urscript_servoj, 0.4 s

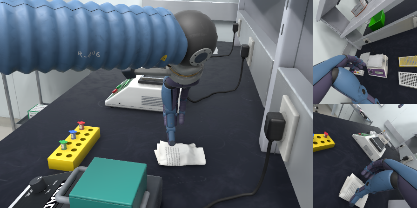R joints 88 89 -90 86 123 -68 -67, 583 -751 72, -1 -2 -100, 57 82 -2, 70, tips 15 -1 143, 23 84 142, 6 84 142, -11 84 137. L joints 85 4 -46 78 35 -107 47, 843 -84 375, 0 0 -100, -100 0 0, 116, tips 15 27 139, 23 -111 142, 6 -111 142, -10 -112 137. Torso joints 352. Camera 239 -1185 373, 52 75 -40, 83 -56 2
servoj([1.5279, 1.5602, -1.5730, 1.5042, 2.1388, -1.1830, -1.1617]) # right
rq_move(101) # right
set_thumb([0.015, -0.001, 0.143]) # right
set_index([0.023, 0.084, 0.142]) # right
set_middle([0.006, 0.084, 0.142]) # right
set_ring([-0.011, 0.084, 0.137]) # right
servoj([1.4799, 0.0779, -0.8081, 1.3693, 0.6160, -1.8727, 0.8159]) # left
rq_move(0) # left
set_thumb([0.015, 0.027, 0.139]) # left
set_index([0.023, -0.111, 0.142]) # left
set_middle([0.006, -0.111, 0.142]) # left
set_ring([-0.010, -0.112, 0.137]) # left
set_torso([0.352])

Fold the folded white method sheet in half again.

servoj([1.5077, 1.6080, -1.5613, 1.5871, 2.0243, -1.0099, -0.8580]) # right
set_thumb([0.014, -0.002, 0.142]) # right
set_ring([-0.010, 0.085, 0.137]) # right
